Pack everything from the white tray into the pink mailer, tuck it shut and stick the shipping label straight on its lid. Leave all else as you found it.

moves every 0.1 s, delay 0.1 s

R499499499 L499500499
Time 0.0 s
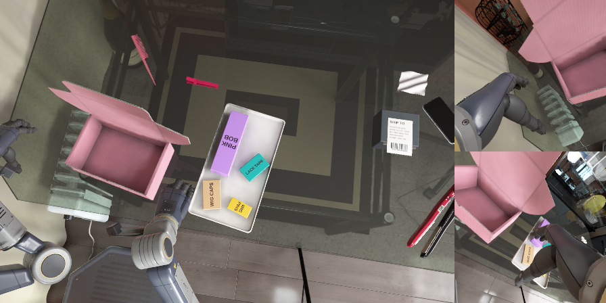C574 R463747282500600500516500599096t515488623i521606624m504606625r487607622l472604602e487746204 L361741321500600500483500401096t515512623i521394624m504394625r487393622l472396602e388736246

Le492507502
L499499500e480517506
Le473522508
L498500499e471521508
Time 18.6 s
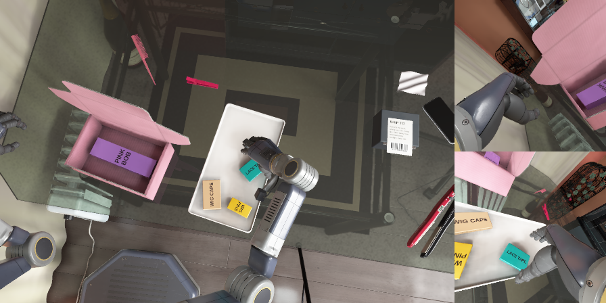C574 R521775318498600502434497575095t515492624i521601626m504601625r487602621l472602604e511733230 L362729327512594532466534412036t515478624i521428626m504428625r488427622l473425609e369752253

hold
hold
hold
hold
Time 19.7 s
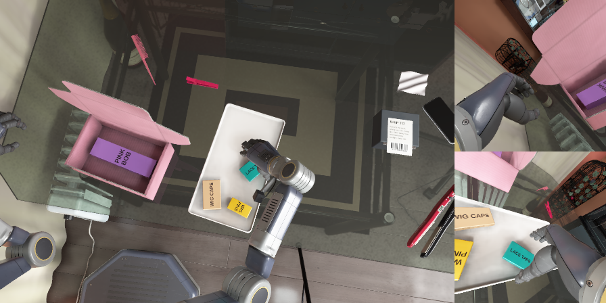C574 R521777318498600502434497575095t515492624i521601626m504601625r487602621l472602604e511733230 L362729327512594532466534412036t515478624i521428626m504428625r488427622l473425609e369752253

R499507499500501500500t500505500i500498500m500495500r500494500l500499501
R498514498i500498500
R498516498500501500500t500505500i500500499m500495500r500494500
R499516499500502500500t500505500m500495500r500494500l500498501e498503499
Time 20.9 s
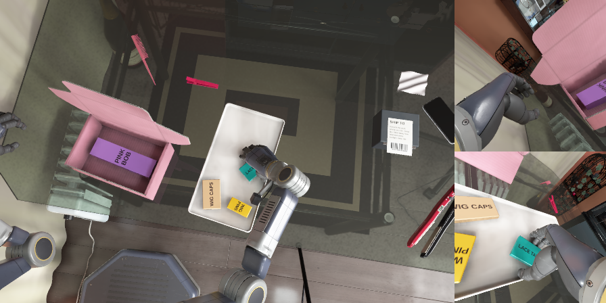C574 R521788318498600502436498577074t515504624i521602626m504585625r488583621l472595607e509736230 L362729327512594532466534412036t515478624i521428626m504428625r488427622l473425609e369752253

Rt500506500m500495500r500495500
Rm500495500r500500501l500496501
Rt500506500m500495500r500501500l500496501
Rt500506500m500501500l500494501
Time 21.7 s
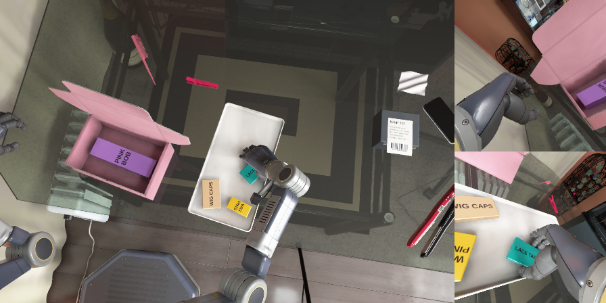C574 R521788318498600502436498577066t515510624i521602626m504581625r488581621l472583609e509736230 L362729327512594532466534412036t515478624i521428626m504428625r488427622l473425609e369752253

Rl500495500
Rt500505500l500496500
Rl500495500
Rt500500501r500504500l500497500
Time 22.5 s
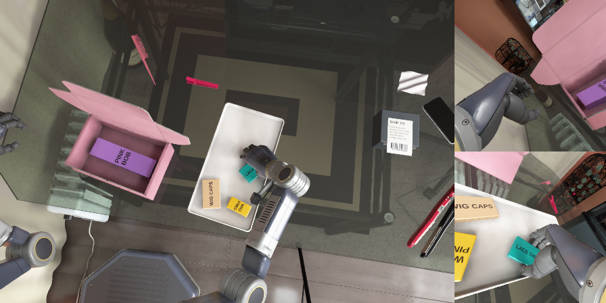C574 R521787318498600502436498577060t515514624i521598627m504580626r488586621l472588609e509736230 L362729327512594532466534412036t515478624i521428626m504428625r488427622l473425609e369752253

R499501499i500498500m500495499r500498500l500499500
Rt500509499m500493499
R499499499
R499491499r500498500
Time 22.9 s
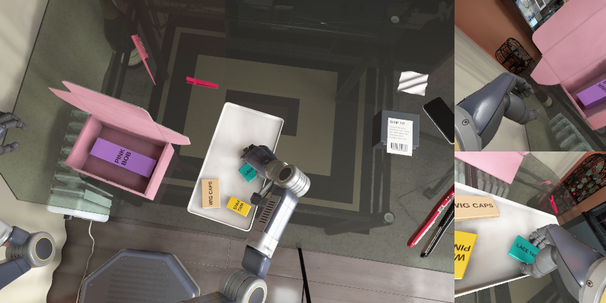C574 R521787318498600502436498577057t515517624i521596627m504581625r488585621l472587609e509736230 L362729327512594532466534412036t515478624i521428626m504428625r488427622l473425609e369752253

R498479499i500499500l500499500
R494465498500501500500
R487458495500503500500t499508499m501492499
R473465490500507500500e500507482
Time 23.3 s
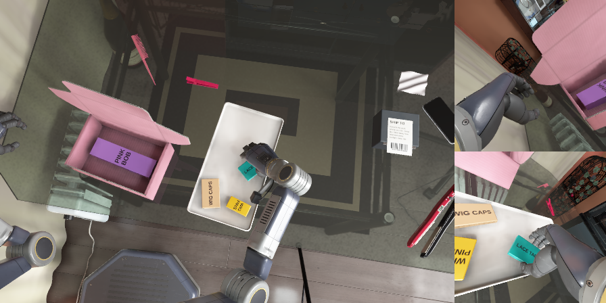C574 R519777317498600502437498578056t516517624i521595627m504581625r488583622l472586609e510735227 L362729327512594532466534412036t515478624i521428626m504428625r488427622l473425609e369752253

R459476485500510500500e493517477
R451483484500512500500e486521478
R450485484500512500500e483521482
R450485483500512500500e482519486
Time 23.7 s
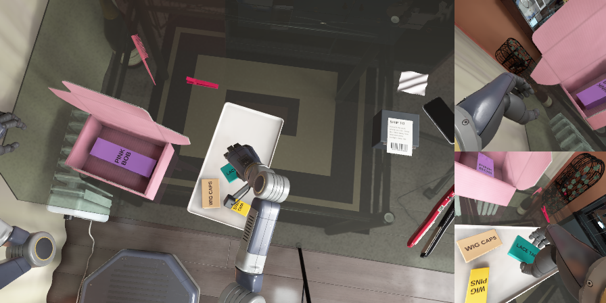C574 R501767311499600502450498587056t515517624i521595627m504581626r488583622l472586609e505744217 L362729327512594532466534412036t515478624i521428626m504428625r488427622l473425609e369752253

R450486483500513500500e482517490
R449487485500513501500e482514495
R448487488500513501500
R447488492500513500500
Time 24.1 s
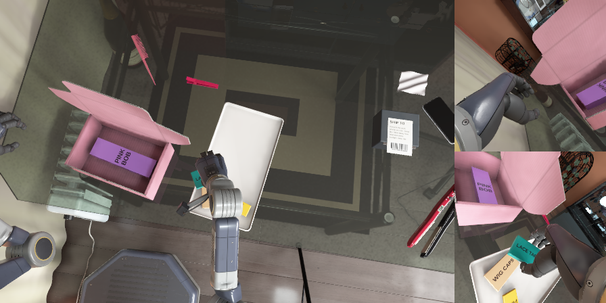C574 R479761305499600503468497595056t515517624i521595627m504581626r488583622l472586609e497751214 L362729327512594532466534412036t515478624i521428626m504428625r488427622l473425609e369752253

R447491496499513500500
R448493502499514501500
R448494507500514501500
R449496512500514500500e491491542
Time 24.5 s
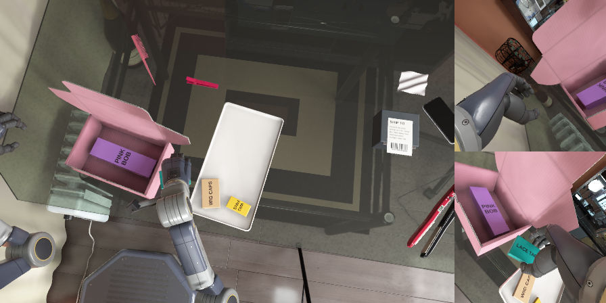C574 R456758305500600502489498599056t515517624i521595627m504581626r488583622l472586609e491752225 L362729327512594532466534412036t515478624i521428626m504428625r488427622l473425609e369752253

R450498517500514500500e488487548
R451499521501513500500e480486549
R451500523501513500500e473485547
R452501524500513501500e468483544
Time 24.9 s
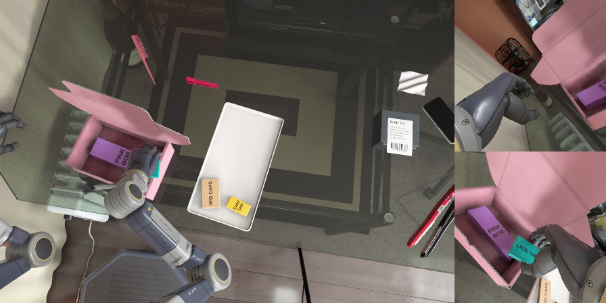C574 R435757313501600502509498600056t515517624i521595627m504581626r488583622l472586609e483746247 L362729327512594532466534412036t515478624i521428626m504428625r488427622l473425609e369752253

R453501524500513501500e464481540
R455501523501512500500e461481535
R458500521501511500500e461481528
R468500515501509501500e469485519
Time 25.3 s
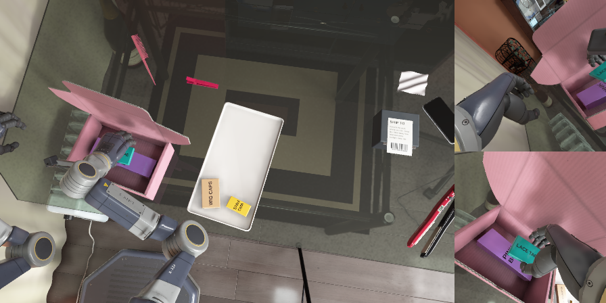C574 R415758325501600502529498596056t515517624i521595627m504581626r488583622l472586609e466737262 L362729327512594532466534412036t515478624i521428626m504428625r488427622l473425609e369752253

R480500510501506501500
R491500504
hold
R501499499
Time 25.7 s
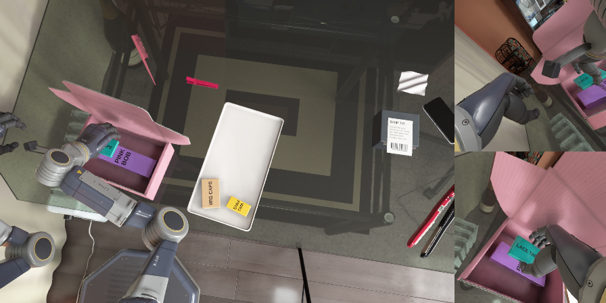C574 R407758329501600502536498593056t515517624i521595627m504581626r488583622l472586609e461735265 L362729327512594532466534412036t515478624i521428626m504428625r488427622l473425609e369752253

hold
hold
hold
R501500499
R502500499
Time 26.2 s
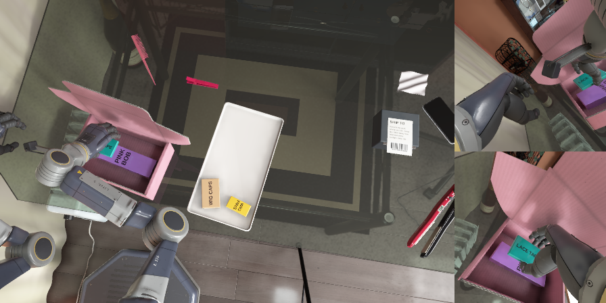C574 R407758329500600502536498593056t515517624i521595627m504581626r488583622l472586609e461735265 L362729327512594532466534412036t515478624i521428626m504428625r488427622l473425609e369752253

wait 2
R500500499
hold
R500504499t498508499m500492498
R500513498
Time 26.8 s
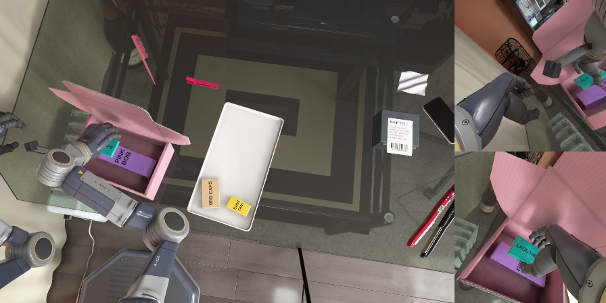C574 R407758329500600502536498593056t515517624i521595627m504581626r488583622l472586609e461735265 L362729327512594532466534412036t515478624i521428626m504428625r488427622l473425609e369752253

R500523498
R500531499500501499500
R500531499
R499524498
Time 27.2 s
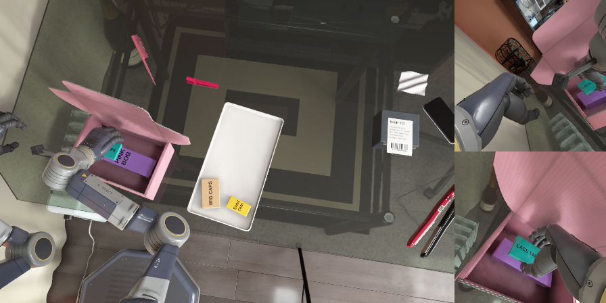C574 R407770329501600502536498593056t514517624i521595627m504581625r488583622l472586609e461740261 L362729327512594532466534412036t515478624i521428626m504428625r488427622l473425609e369752253

R500517499
R501514499
R501509499
hold
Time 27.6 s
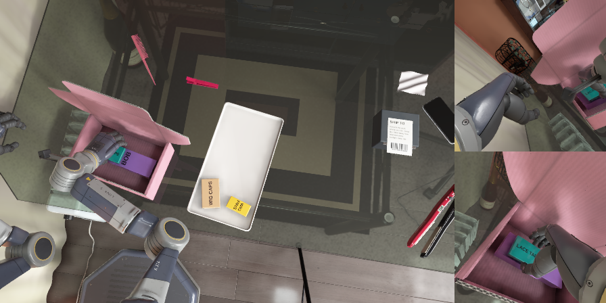C574 R407777329501600502536498593056t514517624i521595627m504581625r488583622l472586609e461742259 L362729327512594532466534412036t515478624i521428626m504428625r488427622l473425609e369752253

R500500499
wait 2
Rt500504499m500496499
Rt501500500m500499500
Rt500499500i500502500m500501500r500502500l500502500
Rt500497500i500503500m500503500r500503500l500503500
Rt500496500i500504499m500504500r500505500l501501500
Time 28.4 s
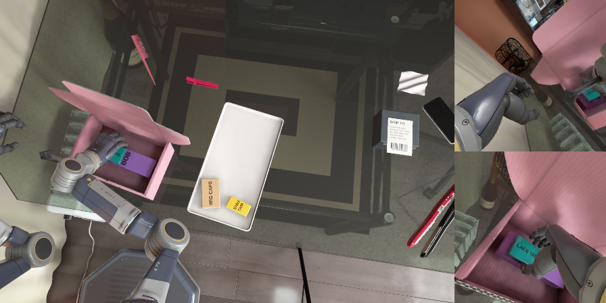C574 R407778329501600502536497593060t515515624i521597627m504583625r488585622l472588609e461742259 L362729327512594532466534412036t515478624i521428626m504428625r488427622l473425609e369752253

Rt500488500i500505499m500512500r500510500l500506498
Rt500486500i500506498l500507497
Ri500505499
Ri500502500
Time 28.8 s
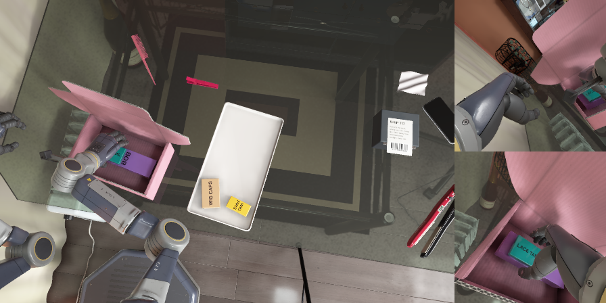C574 R407778328501600502536498593082t514502624i521603625m504594625r488594622l472595607e461742259 L362729327512594532466534412036t515478624i521428626m504428625r488427622l473425609e369752253

Ri500499501l501500500
R500494499i500496501l501499501e502496504
R500485499i500495500
R501472499t501499500i500494500l500501500
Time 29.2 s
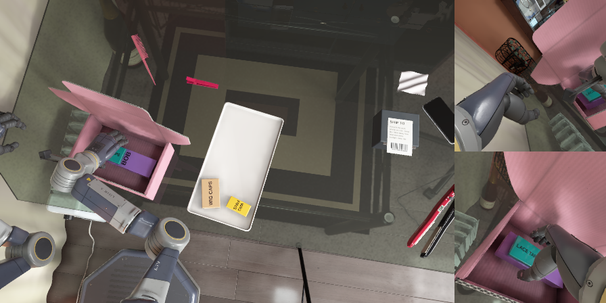C574 R407775328501600502536497593082t514500624i521600626m504594625r488595622l473595607e461741260 L362729327512594532466534412036t515478624i521428626m504428625r488427622l473425609e369752253

R502460498i500495500
R510458494i500497500
R523464487e517495502
R535476480
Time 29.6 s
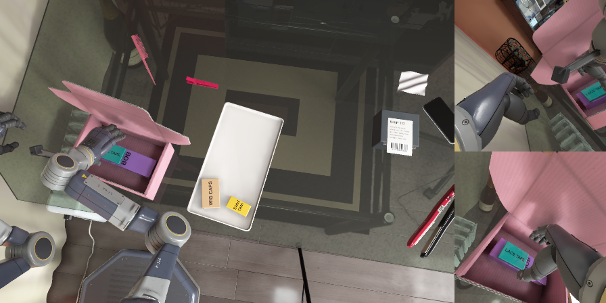C574 R412759326501600502536497593080t515499624i521594626m504594625r488595622l473596607e465738263 L362729327512594532466534412036t515478624i521428626m504428625r488427622l473425609e369752253

R542490476
R546498475
R546500475e530516470
R545500475e528515468
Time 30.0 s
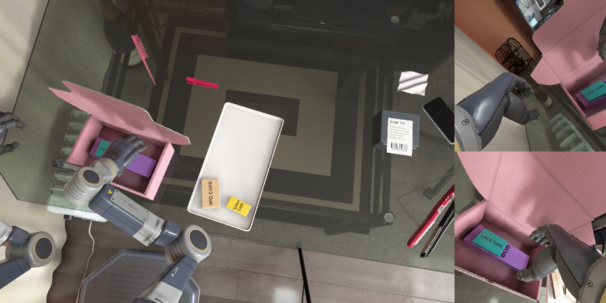C574 R431756315501600503536497593080t515499624i521594626m504595625r488595622l473596607e478744251 L362729327512594532466534412036t515478624i521428626m504428625r488427622l473425609e369752253

R545500475e524515465
R546500475499501500500e520514462
R547500476e516513461
R547500478500502499500e511512460
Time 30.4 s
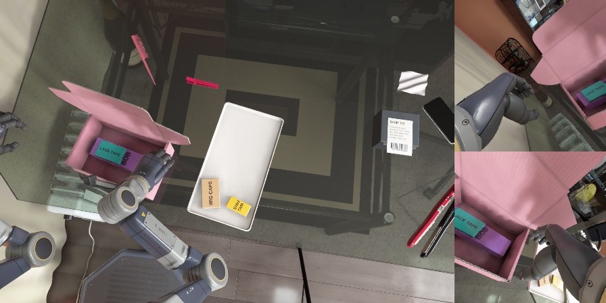C574 R452756304501600502537498593080t515499624i521594626m504594625r488595622l473596607e487751234 L362729327512594532466534412036t515478624i521428626m504428625r488427622l473425609e369752253

R547499480500502499500e507511461
R548499482500502500500e503509463
R549500483499503500500e501507466
R550500485500503500500e500505471
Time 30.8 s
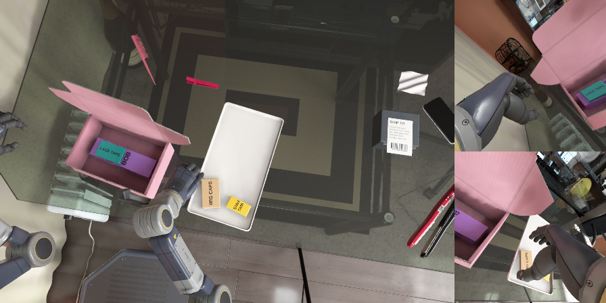C574 R473756296501600502540498592080t515499624i521594626m504594625r488595622l473596607e488755217 L362729327512594532466534412036t515478624i521428626m504428625r488427622l473425609e369752253

R550500486500503499500e500503475
R550500487500504499500
R550500488500504500500
R546507488500503500500
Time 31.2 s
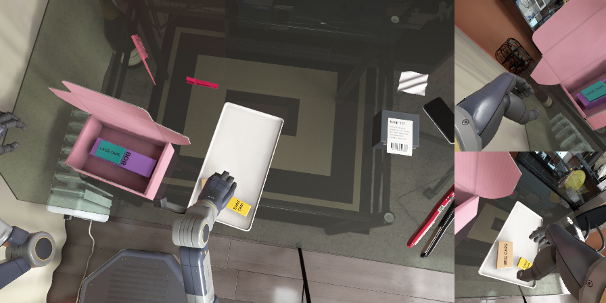C574 R495756290501600502545498589080t515499624i521594626m504594625r488595622l473596607e488757207 L362729327512594532466534412036t515478624i521428626m504428625r488427622l473425609e369752253

R539519490500503499500
R527531493e476509484
R512540496e466511487
R503538498500501500500
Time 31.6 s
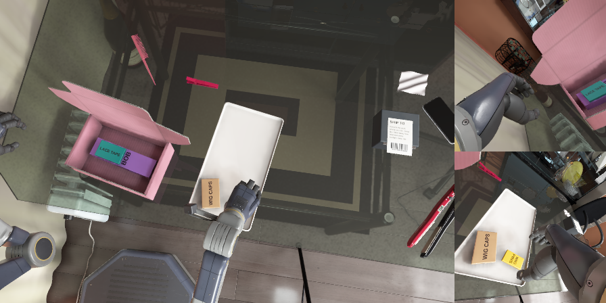C574 R508769287501600502547498588080t515499624i521594626m504595625r488595622l473596606e477760200 L362729327512594532466534412036t515478624i521428626m504428625r488427622l473425609e369752253

R499527499
R499516500e479504502
R499506499
hold
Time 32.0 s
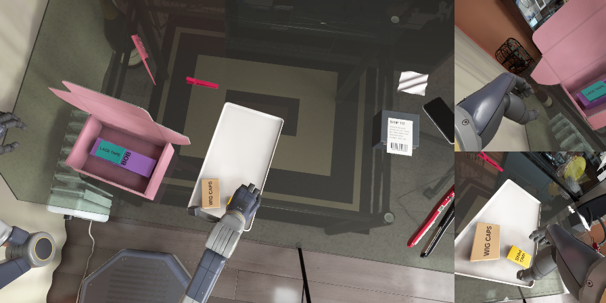C574 R508778287501600502548498588080t515499624i521594626m504595625r488595622l473596606e467763200 L362729327512594532466534412036t515478624i521428626m504428625r488427622l473425609e369752253

hold
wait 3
R499499500
hold
R499500499
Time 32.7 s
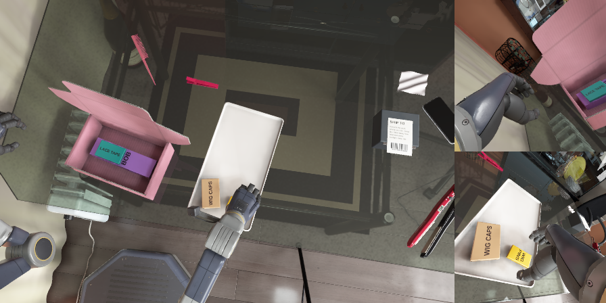C574 R508777288501600502548498588080t515499624i521594626m504595625r488595622l473596606e468763200 L362729327512594532466534412036t515478624i521428626m504428625r488427622l473425609e369752253

hold
R499499499
R499500499t500505500i500497500m500496500r500496500l500498501
R499507499t500506500i500496500m500495500r500495500l500497501
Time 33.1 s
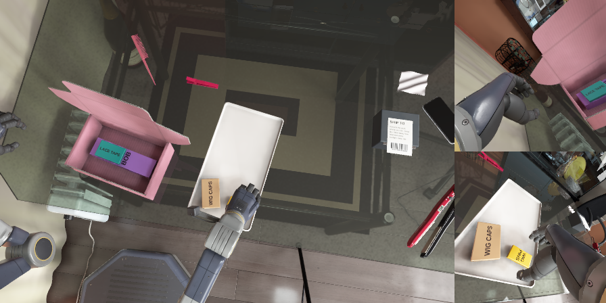C574 R507777287501600502548498588080t515499624i521594626m504594625r488594622l473596607e467763200 L362729327512594532466534412036t515478624i521428626m504428625r488427622l473425609e369752253

R500514500t500506500i500496500m500495500r500495500l500497501
R500516500t500506500i500496500m500495500r500495500l500497501
R500516499t500506500i500496500m500495500r500495500l500492502
R500514499i500496500m500495500r500495500l500491501
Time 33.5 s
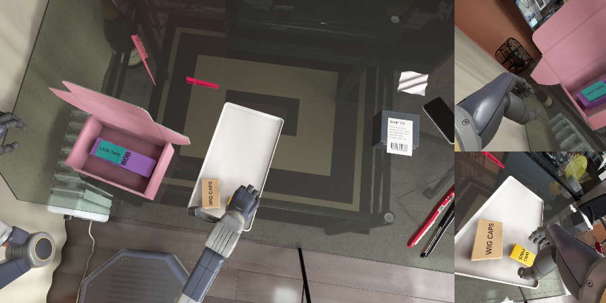C574 R507783288501600502548498588066t515507624i521589626m504588625r488588622l473592608e461763201 L362729327512594532466534412036t515478624i521428626m504428625r488427622l473425609e369752253

R499511499t500505500i500496500m500495500r500495500l500493501
R499506499t499505500i500496500m500495500r500495500l500495500
Ri500496500m500495500r500495500l500495500
Rt500504500i500495500m500495500r500495500
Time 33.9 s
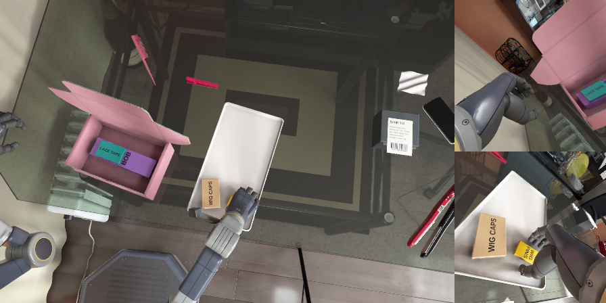C574 R507787288501600502548498588055t515512624i521584626m504582625r488581622l473582609e457764201 L362729327512594532466534412036t515478624i521428626m504428625r488427622l473425609e369752253

R500500499t500504500i500495500m500495500r500495500l500496500
Rt500504500i500495500m500495500r500495500l500495500
Rt500504500i500495500m500495500r500495500l500495500
Rt500504500i500495500m500495500r500495500l500495500
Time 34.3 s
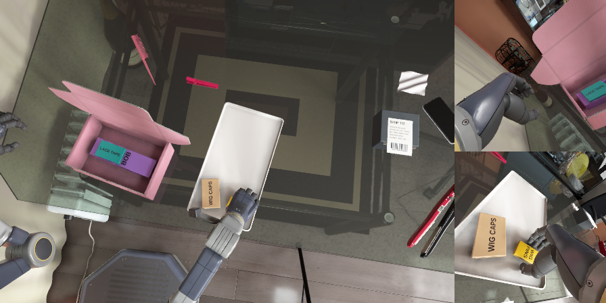C574 R507787287501600502548498588046t515516624i521578626m504575625r488575622l473576609e457764201 L362729327512594532466534412036t515478624i521428626m504428625r488427622l473425609e369752253

Rt500504500i500495500m500495500r500495500l500495500
Rt500504500i500495500m500495500r500495500l500495500
Rt500505500i500494500m500495500r500495500l500495500
Rt500505500i500494500m500494500r500495500l500495500
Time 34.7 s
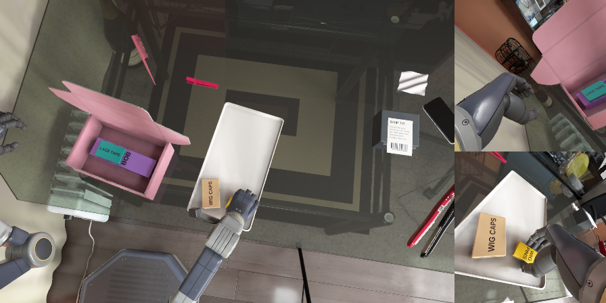C574 R507787287501600502548498588037t515518624i521572626m504570626r488569622l472570609e458764201 L362729327512594532466534412036t515478624i521428626m504428625r488427622l473425609e369752253

Rt500501500i500494500m500500499r500495500l500495500
R500498500t500503499i500499499m500499499r500499500
R500490499t500508499i500498499m500498499r500499500
R499478499t501514498i500496499m500496500r500498499
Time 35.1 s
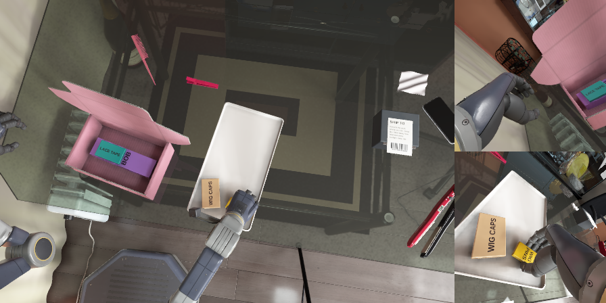C574 R507787288501600502548498588035t515518624i521568625m504568625r488566622l472564609e459764201 L362729327512594532466534412036t515478624i521428626m504428625r488427622l473425609e369752253

R494465501501500499500t500514498i500494499m500496499
R487458504502500499500
R473464509504499498500i500492498m500494498
R460474514505499497500r500500501
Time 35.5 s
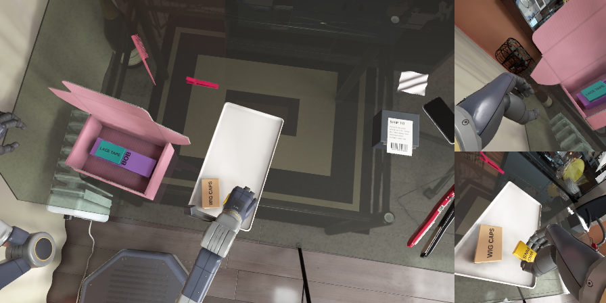C574 R504772289503600504548495588033t515521624i521569626m504568626r487565621l472564609e469763202 L362729327512594532466534412036t515478624i521428626m504428625r488427622l473425609e369752253

R453479517506500497500
R452481518506500497500
R452483518506499497500m501494498r500499499
R452485517505499498500
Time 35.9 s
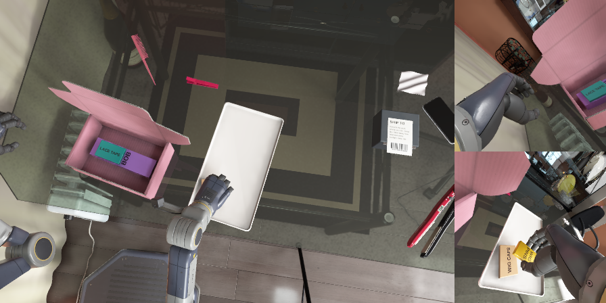C574 R483763298508599513546485587033t515520625i521568625m503568626r488565622l472564609e471762206 L362729327512594532466534412036t515478624i521428626m504428625r488427622l473425609e369752253

R452487518504499499500
R451489519502498499500
R450492519499497500500r500501500e521484552
R450494520497497502500e511481556
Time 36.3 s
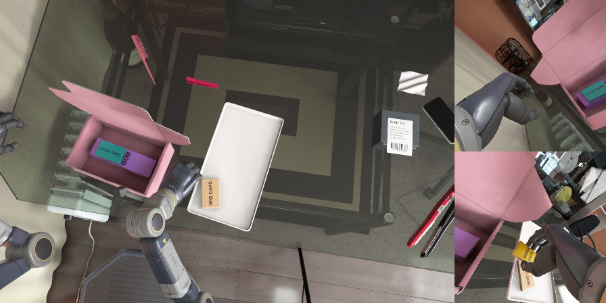C574 R462757306510598517544480588033t515520625i521568625m504568626r488564621l472564609e481757224 L362729327512594532466534412036t515478624i521428626m504428625r488427622l473425609e369752253

R450497520495496503500e499481554
R450500520494495503500e489481549
R451501519493495503500e484481543
R455501517493496504500e481482537
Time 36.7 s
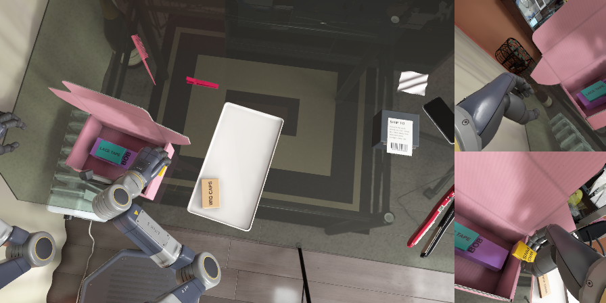C574 R440757316505599509539489591033t515520625i521568625m504568626r488565621l472564609e478748246 L362729327512594532466534412036t515478624i521428626m504428625r488427622l473425609e369752253

R466501513495497503500
R478501509497498502500
R490500504
R498499500
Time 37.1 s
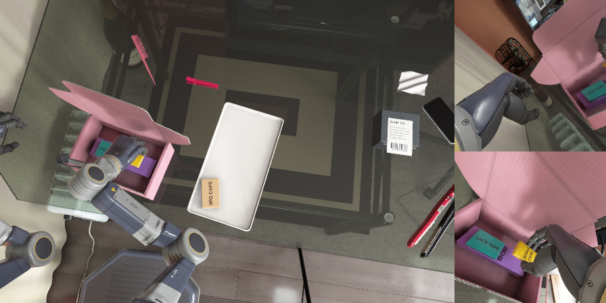C574 R427758321502600502536498593033t515520625i521568625m504568626r488565621l472564609e472744254 L362729327512594532466534412036t515478624i521428626m504428625r488427622l473425609e369752253

hold
hold
hold
hold
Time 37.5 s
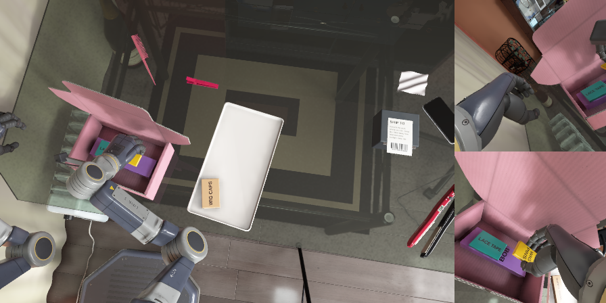C574 R427758321501600502536497593033t515520625i521568625m504568626r488565621l472564609e472744254 L362729327512594532466534412036t515478624i521428626m504428625r488427622l473425609e369752253

hold
R501500499
hold
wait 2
R500508500
